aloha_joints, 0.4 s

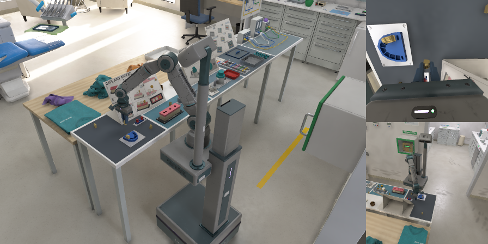R joints -15 28 19 107 -12 47 -58, 481 236 66, 0 0 -100, 99 13 0, 14. Torso joints 501. Base. Camera -816 1036 1179, 56 -57 -60, -70 -71 3
[-0.257, 0.483, 0.324, 1.871, -0.207, 0.822, -1.009, 0.13, 0.501, 0.000, 0.000, 0.000]

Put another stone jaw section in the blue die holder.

[-0.422, 0.302, 0.256, 1.990, -0.102, 0.861, -0.399, 0.00, 0.501, 0.000, 0.000, 0.000]
